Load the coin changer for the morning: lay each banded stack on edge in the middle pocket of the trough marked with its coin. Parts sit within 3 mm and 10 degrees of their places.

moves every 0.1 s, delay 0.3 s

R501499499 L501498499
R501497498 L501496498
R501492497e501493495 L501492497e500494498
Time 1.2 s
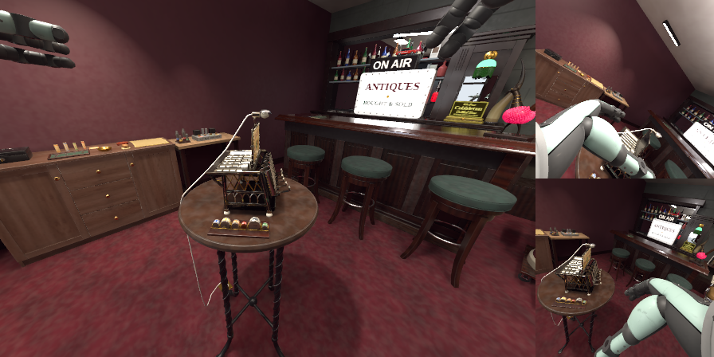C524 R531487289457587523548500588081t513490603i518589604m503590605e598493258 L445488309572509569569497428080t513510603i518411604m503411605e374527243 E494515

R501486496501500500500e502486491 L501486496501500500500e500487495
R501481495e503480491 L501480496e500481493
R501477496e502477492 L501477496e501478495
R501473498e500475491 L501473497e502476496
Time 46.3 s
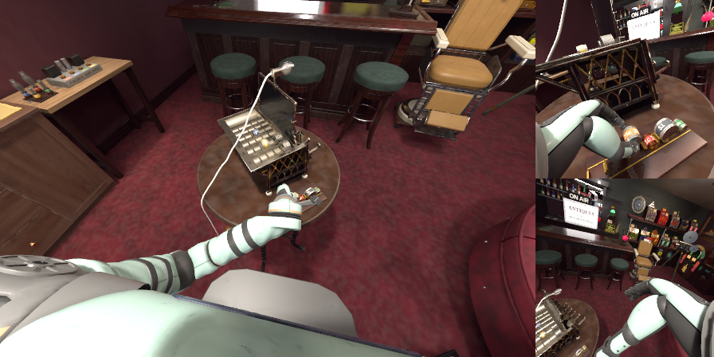C553 R552480302466587534571500570081t513490603i518589604m503590605e604483241 L522632335549583527547501412007t512475604i513446605m506463554e446621276 E511552

L494475500504513512500
L494475499504513513500
L495476499504513513500e501492517
L495476499504513512500e500491517
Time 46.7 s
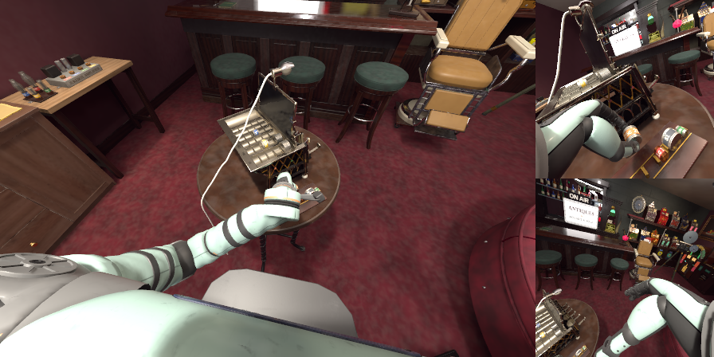C553 R552480303466587534571500570081t513490603i518589604m503590605e604483241 L519619335537590524527515405008t513475604i513446605m506462553e446619282 E511552

L495475500504513512500e502491515
L495475500504513513500e503491514
L494477500504513513500e503491514
L494478501504513512500e502491515
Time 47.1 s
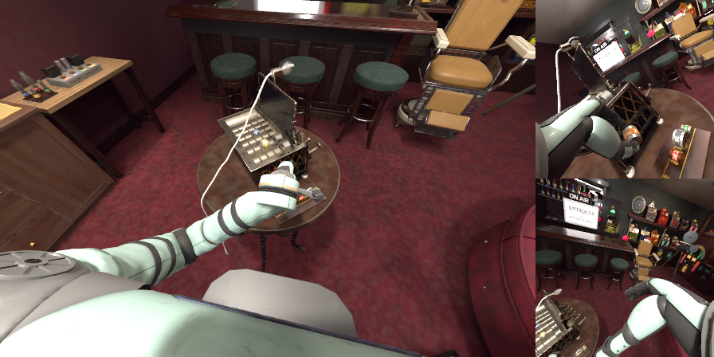C553 R552480303466587534571500570081t513490603i518589604m503590605e604483241 L517609335524594524504524403008t513475604i513446605m506462553e447615289 E511552

L493479504504513512500e499489517
L492481506504513512500e494485521
L491483508504512512500e490482522
L490485511504512513500
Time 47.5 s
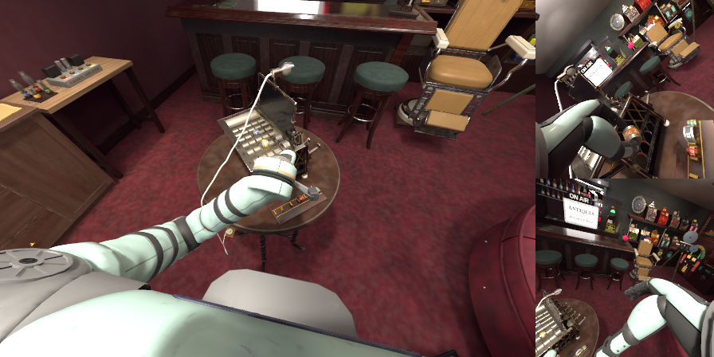C553 R552480303466587534571500570081t513490603i518589604m503590605e604483241 L514599336511596526479528406008t513475604i513446605m506462553e448611295 E511552

L489488514504513513500
L488491518504513512500
L487494522504513512500
L485498526504513512500
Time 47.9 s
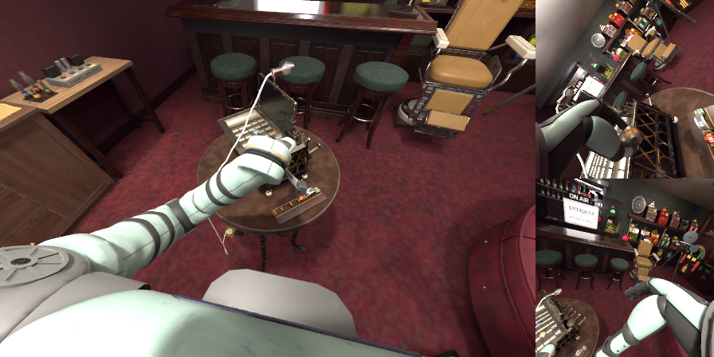C553 R552480303466587534571500570081t513490603i518589604m503590605e604483241 L510592340498595531456527414008t513475604i513446605m506462553e444604304 E511552

L484500529504513512500
L484500530504513512500
L484500530504513512500
L484500530505513512500
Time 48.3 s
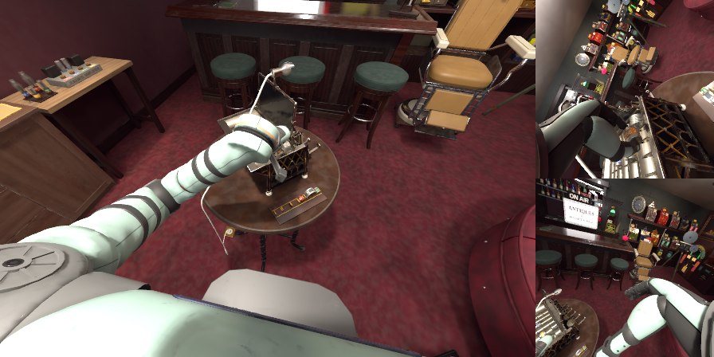C553 R552480302466587534571500570081t513490603i518589604m503590605e604483241 L505590350486591538435521427008t513475604i513446605m506462553e433594312 E511552

L485504527504512511500
L486509524503509508500
L490511518502506505500
L494511509
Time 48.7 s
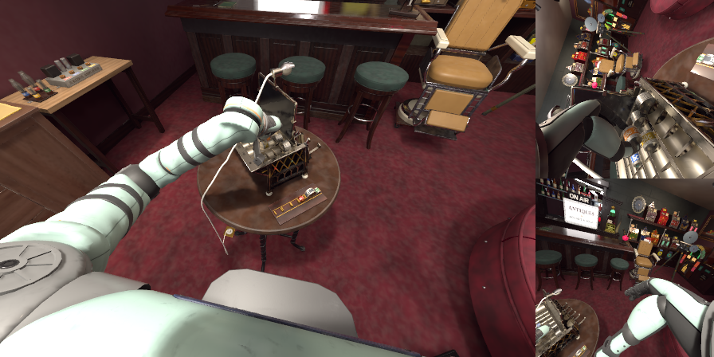C553 R552480302466587534571500570081t513490603i518589604m503590605e604483241 L499591362479586546421513440008t513475604i513446605m506462553e423586315 E511552

L498507503
L500502500
hold
hold
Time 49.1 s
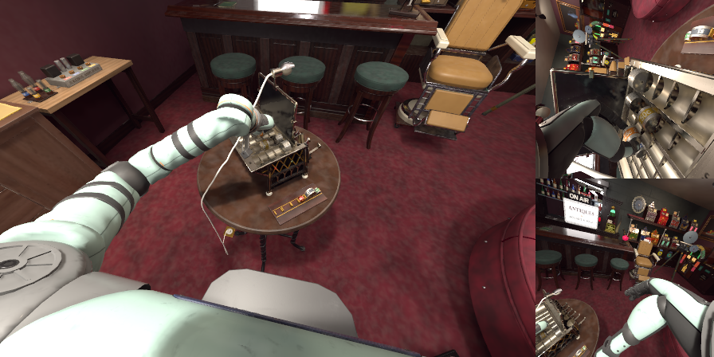C553 R552480302466587534571500570081t513490603i518589604m503590605e604483241 L493596373476582552413506451008t513475604i513446605m506462553e419584315 E511552

hold
hold
L499501498501501499500
L498503498501501498500
L498503499
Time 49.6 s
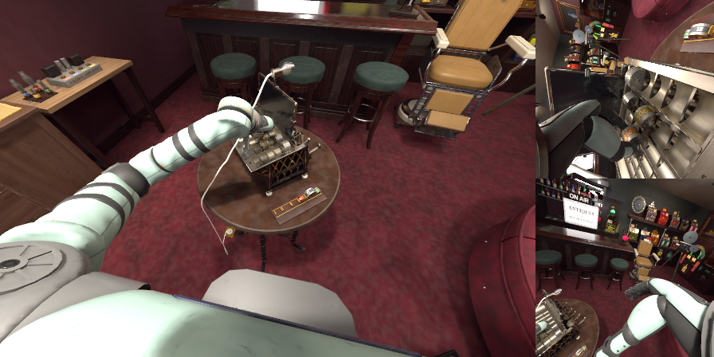C553 R552480302466587534571500570081t513490603i518589604m503590605e604483241 L493597373476582552413506451008t513475604i513446605m506462553e419585314 E511552

L499503499
L500504499
L500505499
hold
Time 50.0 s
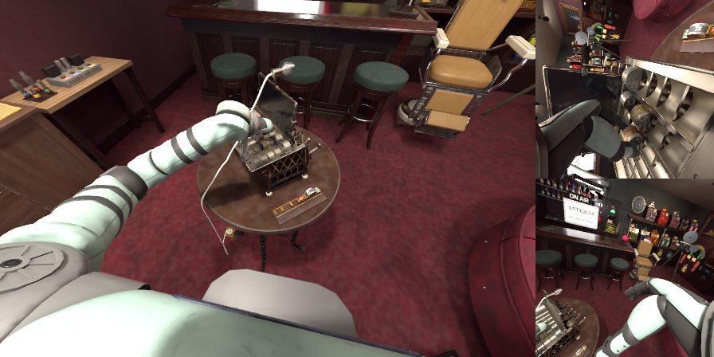C553 R552480302466587534571500570081t513490603i518589604m503590605e604483241 L493599373478582553413508451008t513475604i513446605m506462553e418586313 E511552

hold
L500499499
hold
hold
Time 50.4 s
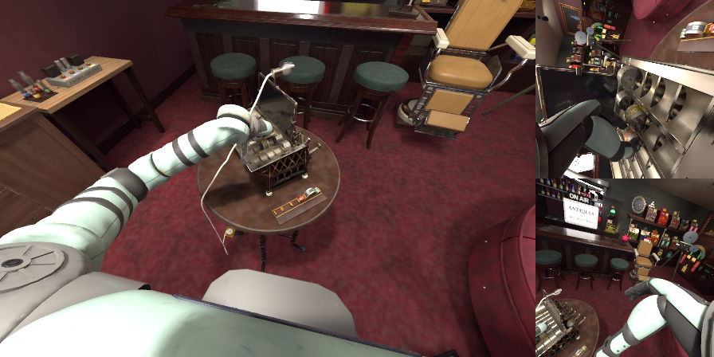C553 R552480302466587534571500570081t513490603i518589604m503590605e604483241 L493601373478582553413508451008t513475604i513446605m506462553e418587313 E511552

hold
Lt500494499i500505499
Lt501500500i500501500
Lt500501500i500499500
Lt500502500i500499500
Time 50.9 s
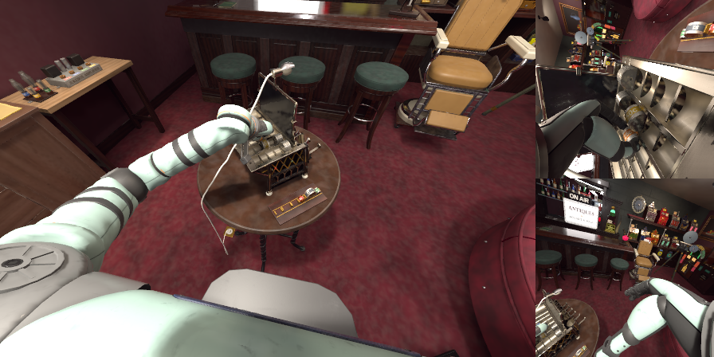C553 R552480302466587534571500570081t513490603i518589604m503590605e604483241 L493601373478582553413508451008t513475604i513446605m506462553e418587313 E511552

Lt500502500i500498500
Lt500502500i500498500
hold
hold
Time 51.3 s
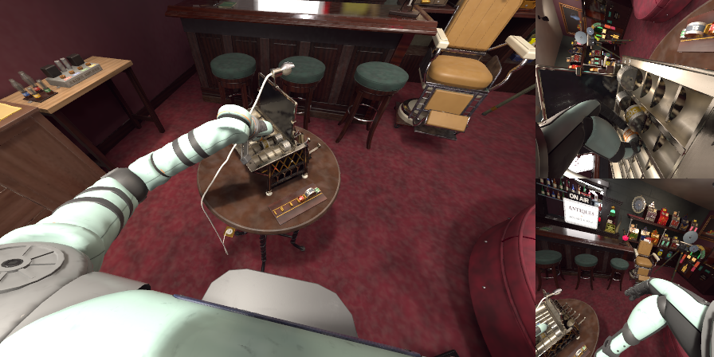C553 R552480302466587534571500570081t513490603i518589604m503590605e604483241 L493601373478582553413508451011t513477605i513445605m506462553e418587313 E511552

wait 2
L500494498t500502500i500498500m500501503
L500486497m500500505
L502480492500499499500m500500505
L507477484500498497500m500500505
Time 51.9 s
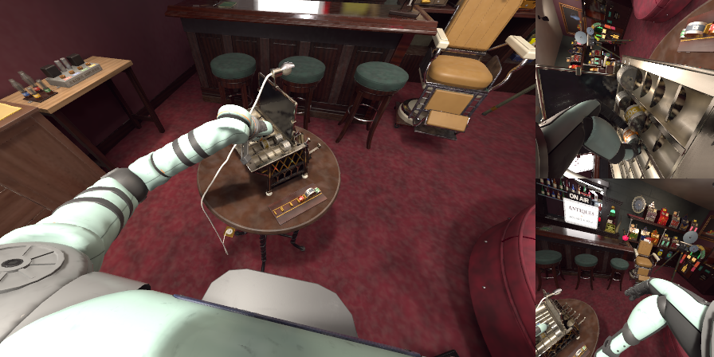C553 R552480302466587534571500570081t513490603i518589604m503590605e604483241 L493601373478582553413508451013t513479605i513443605m506462553e418587313 E511552

L511480477499495495500m499500504
L513488471497490491500m499501504
L515494469496487488500m500500502
L515496469495487488500
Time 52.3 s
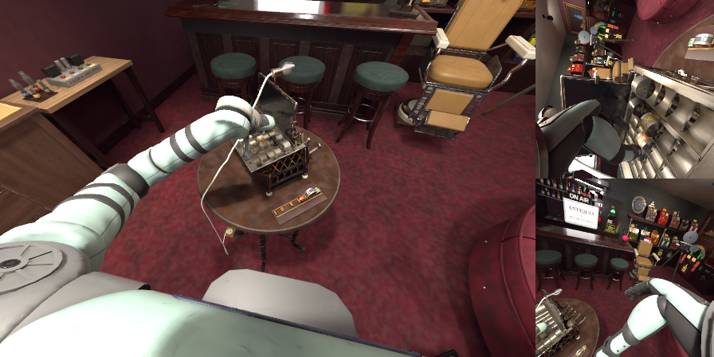C553 R552480302466587534571500570081t513490603i518589604m503590605e604483241 L495593368479583552414510449016t513480605i513441606m506463559e419585314 E511552

L515496469495488488500m500500501
L515496469496487488500
L514498471496487488500
L513501473496487488500
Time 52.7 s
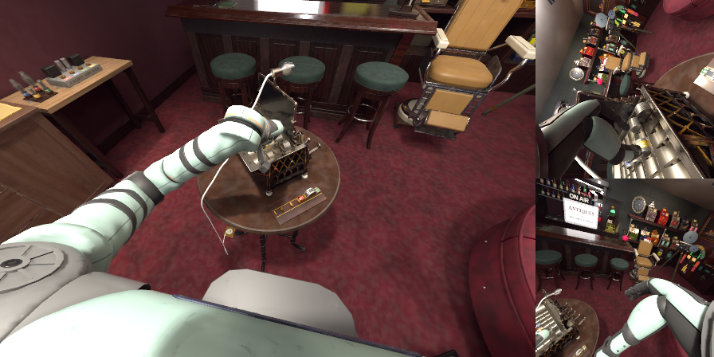C553 R552480302466587534571500570081t513490603i518589604m503590605e604483241 L502590355485589543428520434016t513481605i513441606m505463562e426590313 E511552

L511503477496487488500
L510506481496487488500
L508508484496488488500t500501500i500499500e515516483
L507511487496488488500e510514484
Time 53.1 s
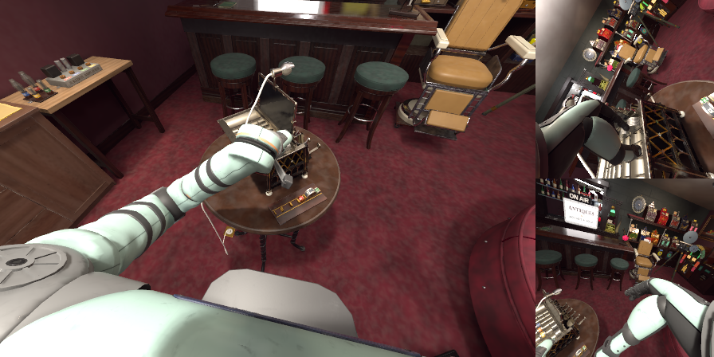C553 R552480302466587534571500570081t513490603i518589604m503590605e604483241 L508591343495593536447528420016t513481605i513441606m505464562e438600308 E511552

L506513491496487488500e508514483
L505515493496487488500e505513483
L504516494496487488500e501512484
L503517495496488488500
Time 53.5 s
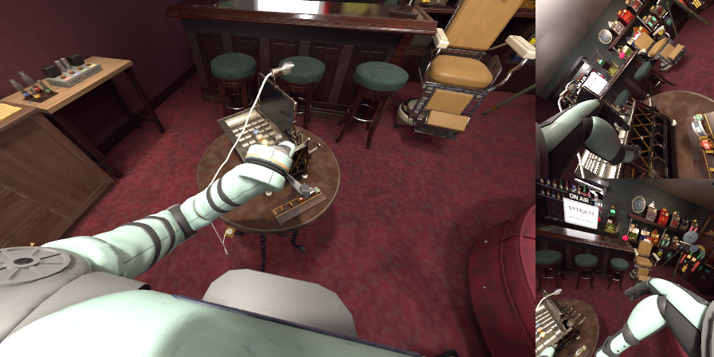C553 R552480302466587534571500570081t513490603i518589604m503590605e604483241 L512595337506595530469530410017t513481605i513440606m505464562e445607300 E511552

L503518497496488488500
L503519497496488488500
L502520498496487488500t500501500
L502520498496487487500
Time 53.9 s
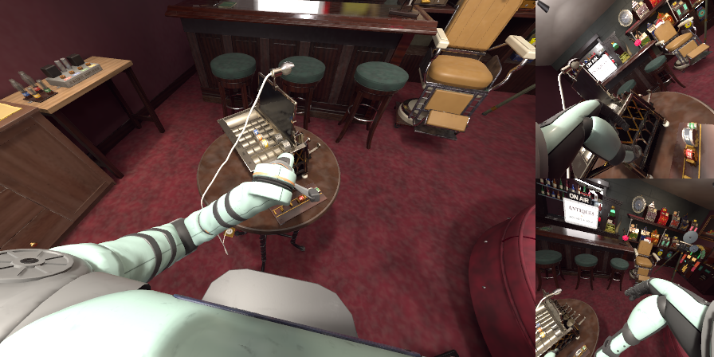C553 R552480303466587534571500570081t513490603i518589604m503590605e604483241 L515603335518595526493527404017t513481605i513440606m505464562e446613293 E511552

L503519498496488487500i500499500e497507487
L502519498496488488500e498506488
L502520499496487488500e500506486
L503519498496487488500e502506485
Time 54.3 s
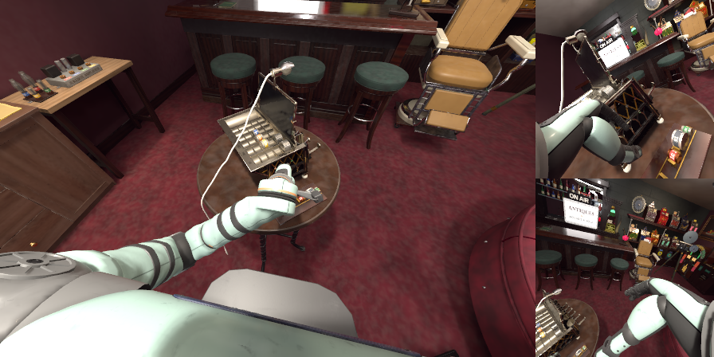C553 R552480303466587534571500570081t513490603i518589604m503590605e604483241 L517613334531592525516520403017t512482605i513440606m505464562e446617286 E511552

L503519498496488488500t500501500
L502520498496488488500
L502516499497490490500
L503511500498494494500
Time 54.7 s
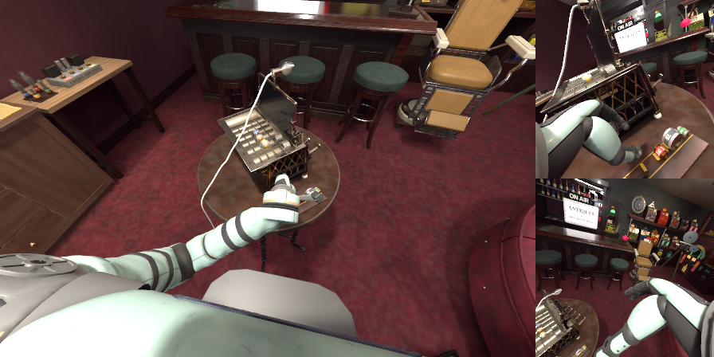C553 R552480303466587534571500570081t513490603i518589604m503590605e604483241 L519622334543586526538509408018t512482605i513439606m505464563e446620280 E511552

L502507500
hold
hold
hold
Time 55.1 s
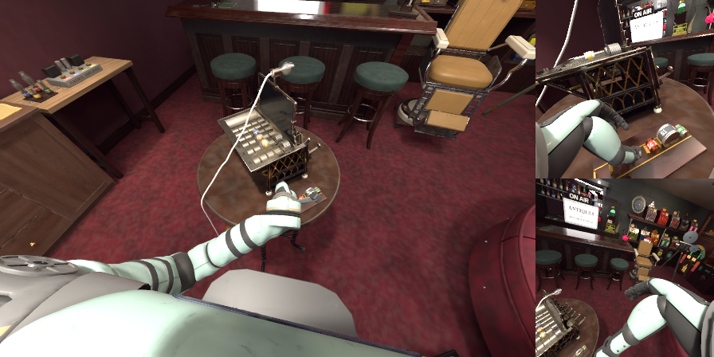C552 R552480303466587534571500570081t513490603i518589604m503590605e604483241 L521628334550582528549500413019t512483605i513439606m505464563e446621275 E511552

hold
hold
hold
L499498500
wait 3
L503504501
L507511504500499500500
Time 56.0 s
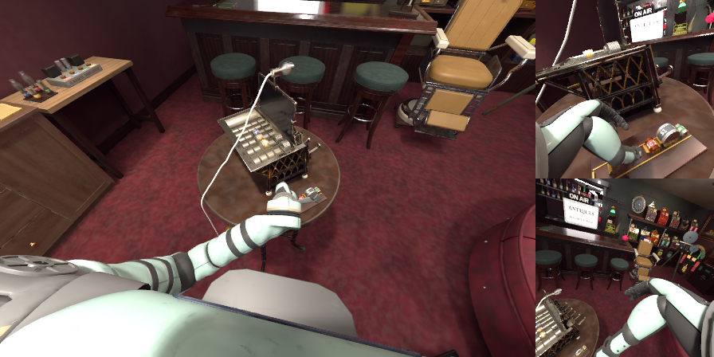C553 R552480303466587534571500570081t513490603i518589604m503590605e604483241 L521629334550582528549500413019t512483605i513439606m505464562e446621275 E511552

L510516506e502497509
L511518506t501499500i500501500
L509516506500500499500
L507511504t500499500
L505507502t500495499i500505499m500500499
